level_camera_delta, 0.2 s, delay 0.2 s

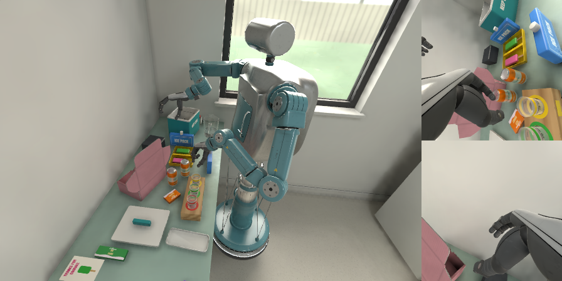R -193 462 889, -36 90 -25, -93 -33 17, 66, tips 15 6 124, 21 88 125, 4 87 126. L -44 639 727, -32 91 -25, 64 1 -77, 14, tips 15 -27 124, 16 -68 125, 6 -43 74. Base. Camera 837, 2 57 82, 100 -4 0

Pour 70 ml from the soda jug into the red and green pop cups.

R500500500500500500501t500500500i500500500m500500500 L500500500500500500499t500500500i500500500m500500500 B494527507
